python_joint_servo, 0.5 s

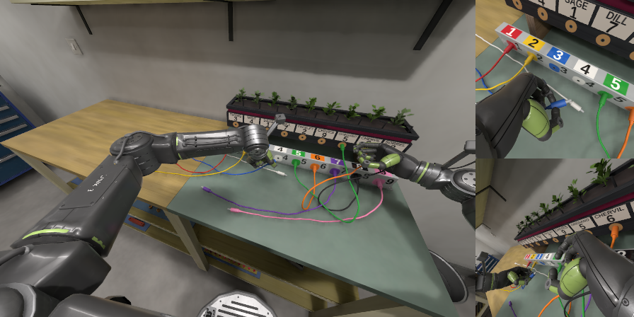R joints 31 59 -20 90 127 -49 20, 532 -263 182, -2 98 -21, 100 2 -1, 9, tips 17 30 106, 18 65 108, 6 43 74, -9 40 66, -21 39 59. L joints 82 21 -85 95 55 -77 130, 551 -25 74, 9 -59 -80, -74 -58 35, 2, tips 18 -34 106, 19 -58 107, 6 -45 63, -10 -42 56, -22 -42 51. Torso joints 389. Base. Camera 105 14 504, 72 15 -68, 20 -98 0
right.servo_j([0.540, 1.037, -0.351, 1.564, 2.221, -0.850, 0.354])
right.gripper.move(0.009)
right.move_thumb(0.017, 0.030, 0.106)
right.move_index(0.018, 0.065, 0.108)
right.move_middle(0.006, 0.043, 0.074)
right.move_ring(-0.009, 0.040, 0.066)
right.move_little(-0.021, 0.039, 0.059)
left.servo_j([1.438, 0.364, -1.484, 1.652, 0.959, -1.346, 2.264])
left.gripper.move(0.002)
left.move_thumb(0.018, -0.034, 0.106)
left.move_index(0.019, -0.058, 0.107)
left.move_middle(0.006, -0.045, 0.063)
left.move_ring(-0.010, -0.042, 0.056)
left.move_little(-0.022, -0.042, 0.051)
torso.move(0.389)
base.move(0.000, 0.000, 0.000)

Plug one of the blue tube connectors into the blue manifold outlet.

right.servo_j([0.543, 1.038, -0.352, 1.565, 2.221, -0.851, 0.357])
right.move_index(0.017, 0.064, 0.108)
right.move_ring(-0.010, 0.040, 0.065)
right.move_little(-0.022, 0.039, 0.059)
left.servo_j([1.429, 0.340, -1.454, 1.552, 1.006, -1.455, 2.531])
left.gripper.move(0.000)
left.move_thumb(0.018, -0.038, 0.104)
left.move_index(0.019, -0.055, 0.106)
left.move_little(-0.021, -0.041, 0.052)
torso.move(0.388)
